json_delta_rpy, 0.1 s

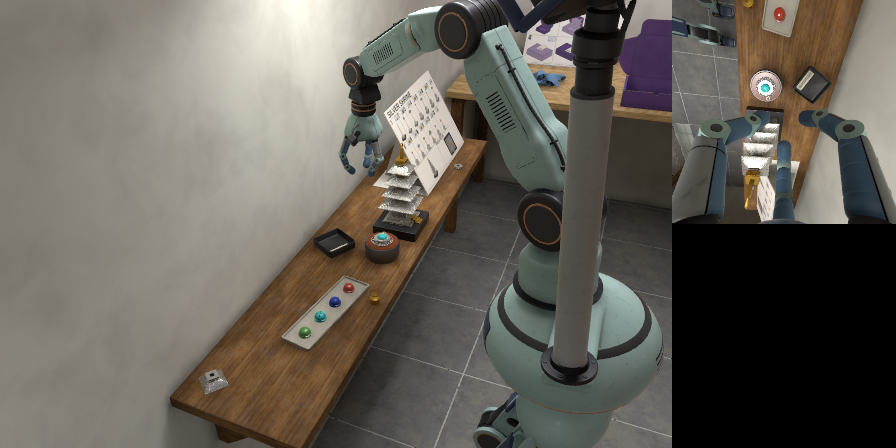R 485 -226 268, 3 2 -100, 92 -39 2, 39, tips 0 -28 147, 24 14 147, -24 14 147. Base. Camera -68 991 961, 39 -74 -54, -90 -44 -5

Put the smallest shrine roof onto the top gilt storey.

{"arm": {"position": {"x": 5.7, "y": 22.6, "z": -6.4}, "rotation": {"roll": 0.0, "pitch": -0.3, "yaw": 0.7}}}
